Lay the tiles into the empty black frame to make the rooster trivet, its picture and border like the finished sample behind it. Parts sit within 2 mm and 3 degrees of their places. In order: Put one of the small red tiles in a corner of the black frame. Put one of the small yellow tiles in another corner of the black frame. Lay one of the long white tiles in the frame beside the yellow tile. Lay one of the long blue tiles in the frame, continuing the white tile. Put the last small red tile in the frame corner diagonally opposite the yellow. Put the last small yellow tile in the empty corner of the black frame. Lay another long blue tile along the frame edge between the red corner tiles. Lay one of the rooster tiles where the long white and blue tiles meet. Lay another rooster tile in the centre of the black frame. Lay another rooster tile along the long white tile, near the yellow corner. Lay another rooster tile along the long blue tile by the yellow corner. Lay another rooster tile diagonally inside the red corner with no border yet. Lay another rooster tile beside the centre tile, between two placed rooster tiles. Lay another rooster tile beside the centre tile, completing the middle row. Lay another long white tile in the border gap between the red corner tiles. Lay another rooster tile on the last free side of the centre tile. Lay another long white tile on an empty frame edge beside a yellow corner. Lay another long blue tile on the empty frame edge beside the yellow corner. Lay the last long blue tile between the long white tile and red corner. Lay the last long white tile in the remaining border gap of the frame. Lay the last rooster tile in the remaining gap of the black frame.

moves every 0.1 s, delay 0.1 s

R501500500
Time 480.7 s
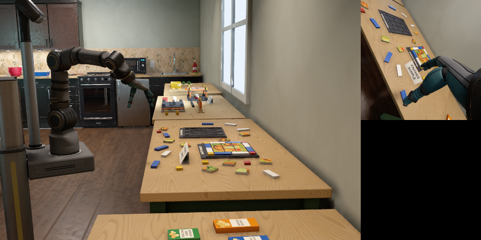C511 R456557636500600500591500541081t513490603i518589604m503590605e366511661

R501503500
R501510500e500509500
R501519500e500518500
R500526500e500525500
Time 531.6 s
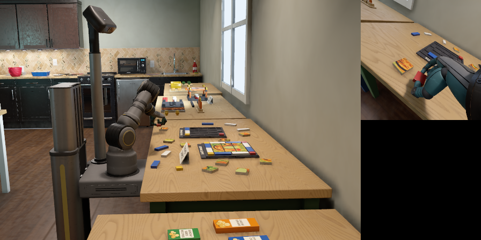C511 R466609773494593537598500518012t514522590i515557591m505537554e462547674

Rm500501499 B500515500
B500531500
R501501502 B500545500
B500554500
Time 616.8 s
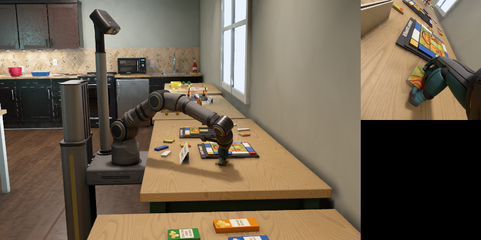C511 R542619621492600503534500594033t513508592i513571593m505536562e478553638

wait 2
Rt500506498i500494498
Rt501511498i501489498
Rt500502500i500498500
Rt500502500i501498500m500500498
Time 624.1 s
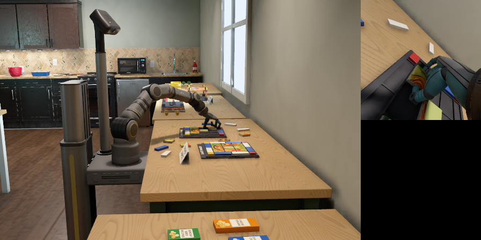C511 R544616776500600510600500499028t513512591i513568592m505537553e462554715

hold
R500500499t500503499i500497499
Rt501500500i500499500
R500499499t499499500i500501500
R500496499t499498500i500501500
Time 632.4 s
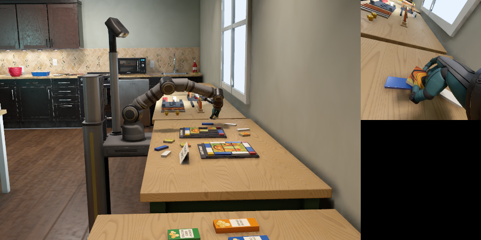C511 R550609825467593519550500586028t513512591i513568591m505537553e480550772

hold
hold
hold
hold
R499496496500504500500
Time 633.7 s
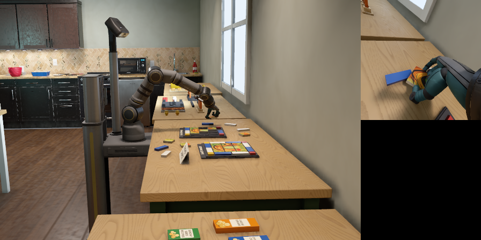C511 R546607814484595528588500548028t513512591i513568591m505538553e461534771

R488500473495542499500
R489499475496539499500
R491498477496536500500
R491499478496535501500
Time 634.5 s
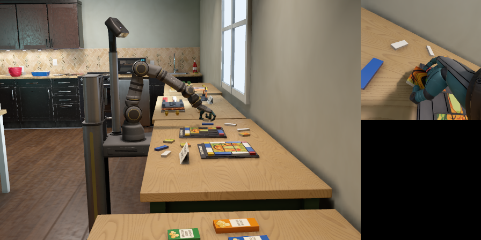C511 R539607797509597522590501457028t513512591i513568591m505538553e442526781

R492499472495543503500
R491499473495543504500
R491499473496543504500
R491499474497541505500
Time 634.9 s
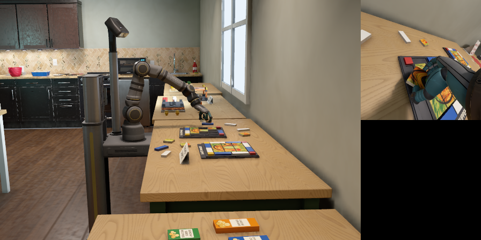C511 R536607787514598511557501418028t513512591i513568591m505538553e444527783

R492500476498538505500
R493501480498532504500e520508512
R495505485498524503500
R497508490499516502500
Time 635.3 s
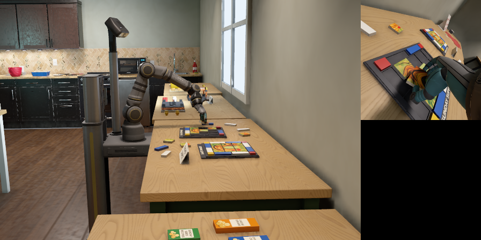C511 R533607778512599502514501401028t513512591i513568591m505538553e451529786

R499509494
R500507497
R500505499
hold
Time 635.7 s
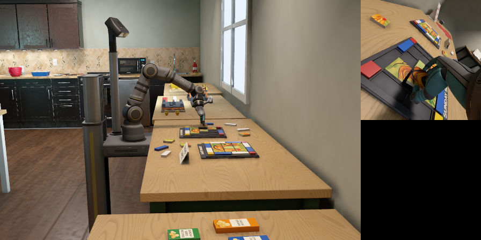C511 R532610776511599500500500400028t513512591i513568591m505538553e454531788

R500501499500500500500
hold
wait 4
R501502500500501500500
R501505500
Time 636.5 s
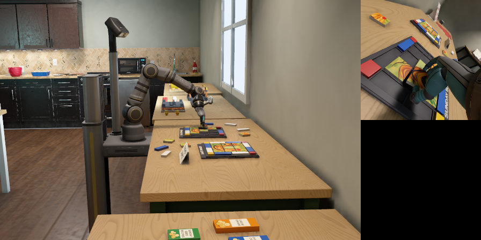C511 R532611776511599500500500400028t513512591i513568591m505538553e455531788

R501507500
R501507500500501500500
R500506500
R500504499
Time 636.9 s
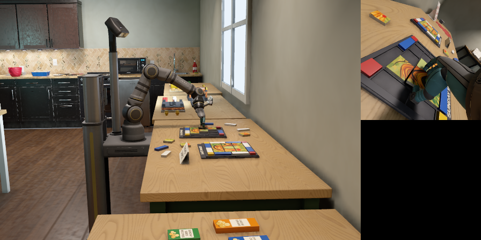C511 R532613776511599500499500400028t513512591i513568591m505538553e456531789

R500502499
hold
hold
hold
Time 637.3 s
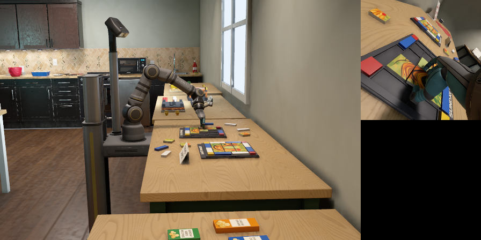C511 R532614776511599499498500400028t513512591i513568591m505538553e456532789

R500500500t500502500i500497500
R500501500t499500500i500499500
R500499500t499499500i500501500
R500496499t499499500i500502501
R500491499t500498501i500502502
R501486499i500502502
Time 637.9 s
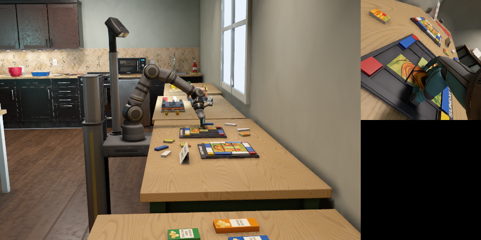C511 R532614776511599499498500400031t512511591i513570592m505538553e456532789

R507483496500498499500t501497501i500500501m500499502
R514483492500497498500i500500499m500500505
R526488486500494496500m500500505
R537494481501492495500m500500505
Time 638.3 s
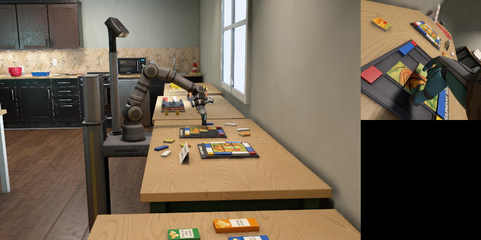C511 R535608774512599500500500400034t512508592i513571593m505538556e455531788

R548498475501489493500m500500504
R556500471501488492500m500499504
R559500468501487491500m500499503
R561500468501487490500
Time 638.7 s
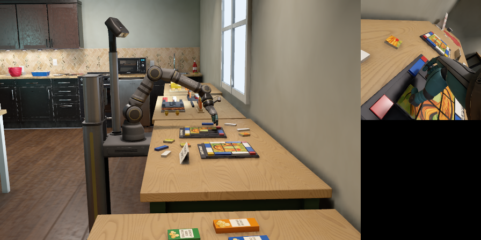C511 R552607766519598503513500401034t513508592i513571592m505537561e461534787

R561500467502486490500
R560501468502486490500
R556505470502487491500
R550510474502489492500
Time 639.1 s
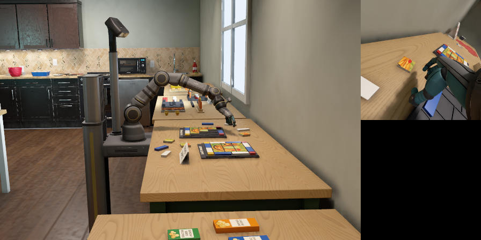C511 R573607755529595509529500404034t513508592i513571592m505536562e473542783

R538514479502492494500
R527515485502494495500
R515513492
R507510497
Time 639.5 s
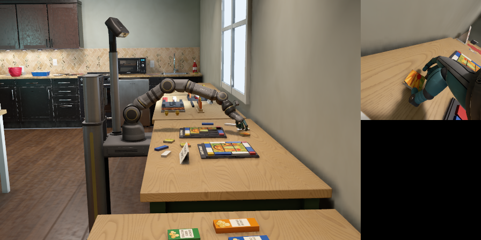C511 R586612748534593514538500408034t513508592i513571592m505536562e481551776

R502506499
hold
hold
hold
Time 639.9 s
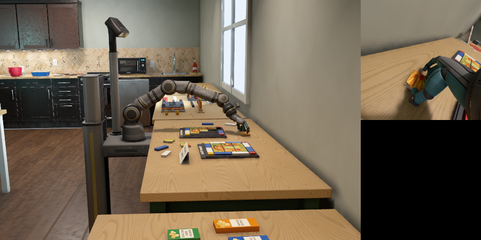C511 R587614748535593515539500408034t513508592i513571592m505536562e483553776

R501503500500501500500
R502506500500502500500
R502508500
R501507500
R500508500
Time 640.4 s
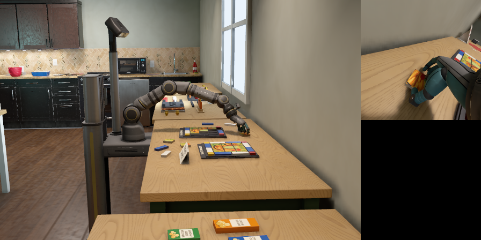C511 R588616748535593514537500407034t513508592i513571592m505536562e484554776

R499508500
hold
R500502500
hold
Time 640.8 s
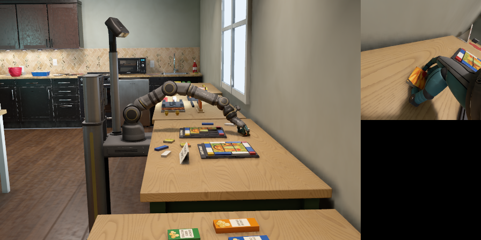C511 R587619748535593514537500407034t513508592i513571592m505536562e484555776

hold
Rt500503498i500497499
Rt501509498i501491499
Rt500505500i500498500
Rt500502500i500498499m500500499
